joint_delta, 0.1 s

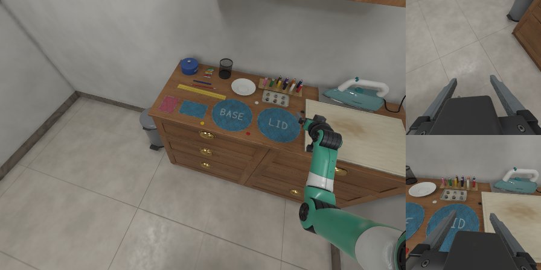R joints 71 13 93 0 -48 0, 180 -711 986, 28 -79 -54, -94 -34 0, 80. L joints 0 -17 72 0 -27 0, 238 200 699, 48 0 -88, 0 -100 0, 80. Torso joints 376. Base. Camera 243 -53 1598, 33 -41 -85, -77 -63 0

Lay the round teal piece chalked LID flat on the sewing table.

T475 B500500500
